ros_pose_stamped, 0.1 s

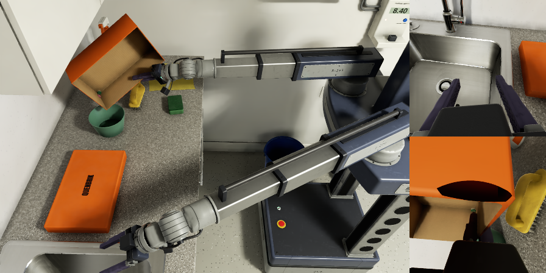R 921 -157 174, 91 -21 -36, -40 -24 -88, 2. L 889 554 120, 80 12 -59, 21 -97 8, 60. Camera 620 861 945, 1 -68 -74, -100 -2 1
right_pose: {position: {x: 0.9206, y: -0.1573, z: 0.1740}, orientation: {x: -0.611, y: 0.553, z: -0.494, w: 0.275}}
right_gripper: {position: 0.0025}
left_pose: {position: {x: 0.8885, y: 0.5537, z: 0.1197}, orientation: {x: -0.883, y: -0.113, z: -0.455, w: 0.012}}
left_gripper: {position: 0.0602}

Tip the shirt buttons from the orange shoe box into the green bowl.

right_pose: {position: {x: 0.9237, y: -0.1640, z: 0.1736}, orientation: {x: -0.611, y: 0.554, z: -0.499, w: 0.266}}
right_gripper: {position: 0.0000}
left_pose: {position: {x: 0.8883, y: 0.5536, z: 0.1199}, orientation: {x: -0.883, y: -0.113, z: -0.455, w: 0.012}}
